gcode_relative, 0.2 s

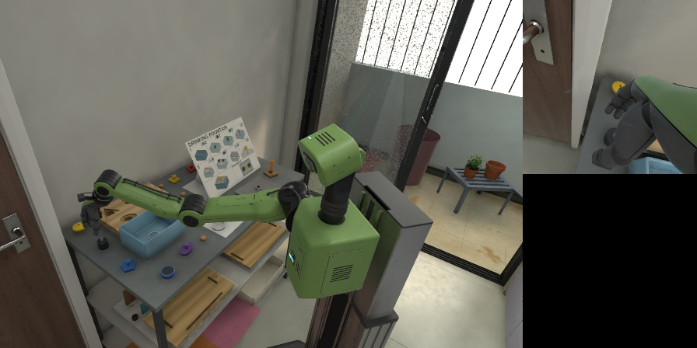R 718 -423 990, 14 26 -96, 50 -85 -16, 58, tips 15 10 125, 24 83 126, 6 84 125, -10 40 66. Base. Camera 433 551 1791, -27 -80 -53, -96 28 7

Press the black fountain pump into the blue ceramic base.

G91 G1 X-5.1 Y-20.1 Z-30.6 A-1.3 B-1.0 C-2.7 S58.4
